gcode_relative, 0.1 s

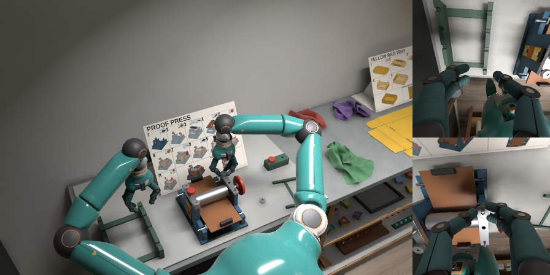R 475 -181 160, 1 -1 -100, -14 -99 0, 13, tips 0 -15 144, 12 15 146, -12 16 146. L 448 167 221, -1 1 -100, -12 -99 -1, 42, tips 0 30 145, 12 -29 147, -12 -29 147. Base. Camera -372 443 1177, 65 -42 -63, -54 -84 0

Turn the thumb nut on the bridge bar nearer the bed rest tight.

T1 G91 G1 X0.0 Y-0.5 Z0.0 A0.1 B0.0 C-12.0 S0.0
